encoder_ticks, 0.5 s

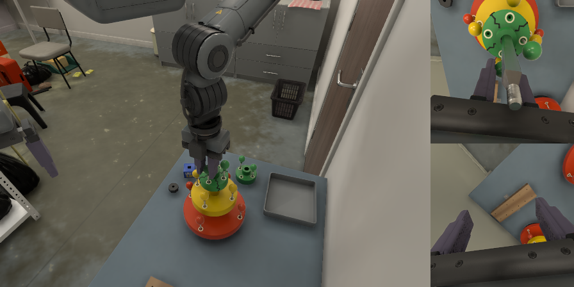R joints -28 129 11 126 -52 15 144, 376 -380 1149, 0 0 -100, 0 100 0, 94. L joints 88 -3 -113 84 -67 0 112, 422 -56 996, 0 0 -100, 90 43 0, 22. Torso joints 573. Base. Camera 744 -276 1429, -59 45 -67, 61 79 -1
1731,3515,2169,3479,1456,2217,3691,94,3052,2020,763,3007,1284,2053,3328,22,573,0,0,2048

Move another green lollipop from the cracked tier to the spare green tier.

1731,3515,2169,3479,1455,2217,3691,94,3083,2031,796,3043,1250,2068,3349,16,573,0,0,2048
